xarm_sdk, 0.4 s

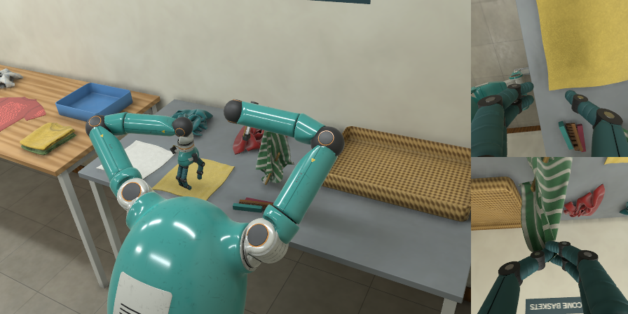R 536 -12 320, 82 1 -57, -1 100 0, 0, tips 0 -3 142, 12 2 143, -12 7 145. L 371 225 99, 1 0 -100, 99 -16 1, 49, tips 0 33 146, 12 -33 147, -12 -33 147. Base. Camera -714 -715 1153, 68 47 -56, 50 -86 -10
right.set_servo_cartesian([536.5, -12.2, 320.4, 179.6, 55.0, -180.0])
right.set_gripper_position(0)
right.move_thumb(0.0, -2.6, 141.9)
right.move_index(11.5, 1.9, 143.2)
right.move_middle(-11.5, 7.3, 144.8)
left.set_servo_cartesian([370.5, 225.4, 99.1, 179.4, 0.1, 80.6])
left.set_gripper_position(329)
left.move_thumb(0.0, 33.3, 145.9)
left.move_index(11.5, -32.6, 147.0)
left.move_middle(-11.5, -32.5, 146.8)
base.move(0.0, 0.0, 0.0)

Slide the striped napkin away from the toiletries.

right.set_servo_cartesian([536.4, -12.2, 320.5, 179.6, 55.0, -180.0])
right.move_thumb(0.0, 13.7, 132.0)
right.move_index(11.5, -9.1, 137.2)
right.move_middle(-11.5, -8.5, 137.4)
left.set_gripper_position(332)
left.move_thumb(0.0, 32.9, 145.9)
left.move_index(11.5, -32.9, 147.0)
left.move_middle(-11.5, -32.8, 146.8)
base.move(-0.1, 0.0, 0.0)
